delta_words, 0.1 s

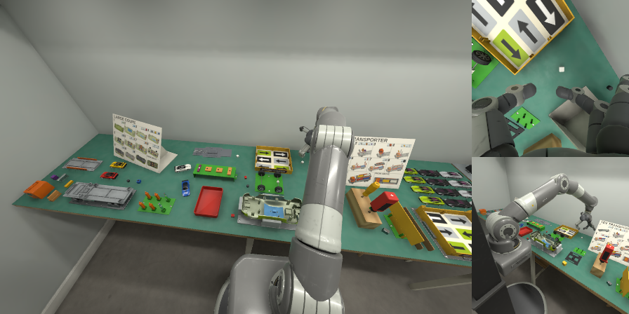R 439 682 709, -4 100 8, 79 -2 62, 34, tips 0 -37 162, 30 125 157, 0 20 160, -30 125 157. Base. Camera 810, 0 71 70, 100 0 0

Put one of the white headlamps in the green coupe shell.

R right 15 down 28 away 21 tipnear 2 ccw 3 tipright 2 close 9t500508496i500499500m500499500r500500500 B500500500
